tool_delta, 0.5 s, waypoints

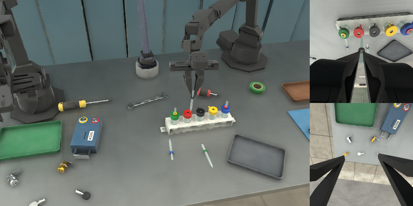R -336 486 477, -5 100 -4, 94 6 35, 66. L 127 586 680, 3 91 -42, 100 0 5, 6. Camera 1567, 0 68 73, 100 -1 0

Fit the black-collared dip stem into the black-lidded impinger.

R500500500 L501536495500501499495
